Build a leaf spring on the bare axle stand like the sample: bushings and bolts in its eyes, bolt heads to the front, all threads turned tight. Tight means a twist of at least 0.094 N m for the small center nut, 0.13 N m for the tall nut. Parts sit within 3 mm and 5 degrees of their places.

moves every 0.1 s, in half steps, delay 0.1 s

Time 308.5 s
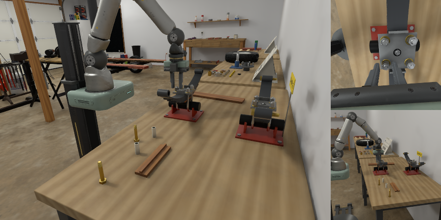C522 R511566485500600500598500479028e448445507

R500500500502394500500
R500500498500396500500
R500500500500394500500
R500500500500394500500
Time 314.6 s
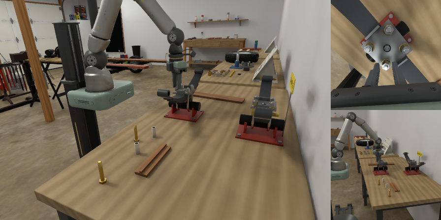C522 R511565485501600500545500410028e449445512

R498470502500494500500
R501476504500482500500
R505490509500468502500
R508498511500450502500
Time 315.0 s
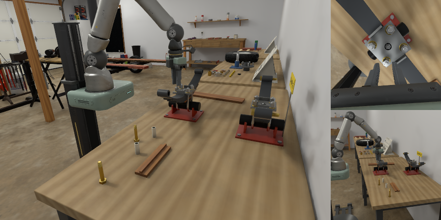C522 R511561486501600500550500414028e446444512

R508500515500438500500
R508502515500432500500
R508500515500430500500
R508500517500430500500
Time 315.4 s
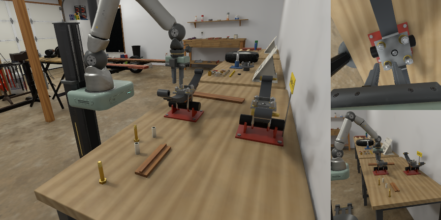C522 R512561489500600500582500443028e446444511

R508500517502430500500
R508500515502430500500
R508500515500430500500
R509500518500430500500
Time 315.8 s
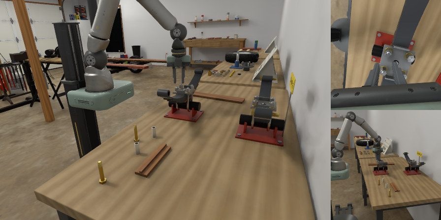C522 R514561492500600501600500494028e447445510

R510500516500432500500
R508500515500434500500
R506500515500436500500
R506504511500450500500
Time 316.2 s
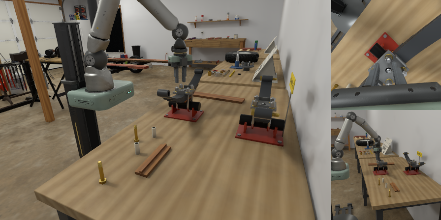C522 R516561496500600500590500544028e447445508

R505510507500468500500
R501520504500484500500
R500528502e514508486
R500522500e510506487
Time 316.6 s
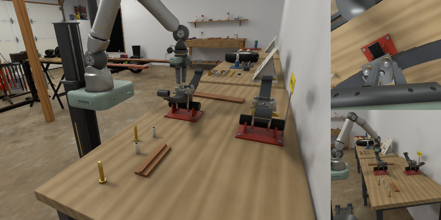C522 R517564498500600500574500567028e450446506

R500508498500500500472e503502496
hold
hold
hold
